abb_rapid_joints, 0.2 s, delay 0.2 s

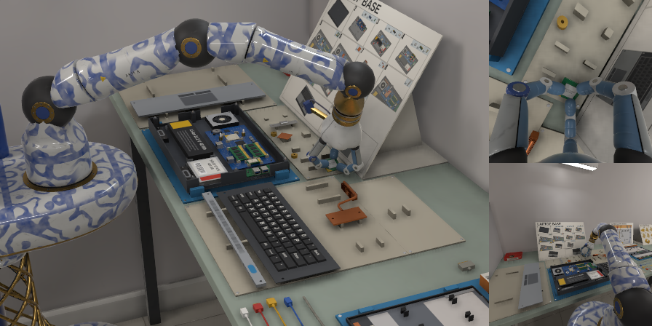R joints 23 62 -9 47 28 83 -35, 625 -183 -2, 0 38 -92, 100 2 0, 21, tips 0 -18 133, 16 9 133, -17 9 132. Torso joints 448. Base. Camera -70 -1615 832, 29 84 -46, 94 -34 -3
MoveAbsJ [22.8,61.8,-8.8,47.5,27.6,83.4,-35.0], vmax, fine, tool0;
g_MoveTo 21.3;
Set_thumb [0.0,-18.0,132.7];
Set_index [16.5,9.5,132.6];
Set_middle [-16.5,9.4,132.4];
Set_torso [447.8];
Set_base [0.0,0.0,0.0];

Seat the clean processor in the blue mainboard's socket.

MoveAbsJ [22.1,57.1,-9.5,49.4,27.3,85.3,-31.0], vmax, fine, tool0;
g_MoveTo 6.3;
Set_thumb [0.0,-15.0,130.8];
Set_index [11.4,6.5,129.7];
Set_middle [-11.6,7.4,129.6];
Set_base [0.0,-0.1,0.0];
